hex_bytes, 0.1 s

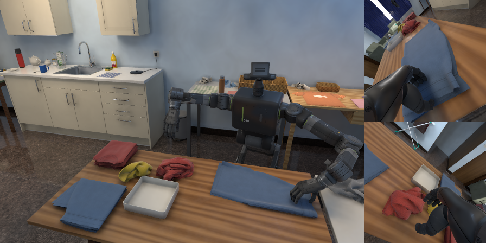R -52 631 1201, 3 100 9, -30 9 -95, 60, tips 15 9 125, 21 84 125, 4 84 126, -12 85 122, -28 87 109. L 556 825 878, 0 100 0, 95 0 -31, 54, tips 15 -14 124, 21 -82 125, 4 -83 125, -12 -80 121, -28 -82 110. Base. Camera 843, -1 42 91, 100 2 0

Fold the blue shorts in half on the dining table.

800800800800800800604800800800800800800800800800800800800800800800800800800800800800A998027DE7F48008197F38008127F380081580080080E7FF800800800
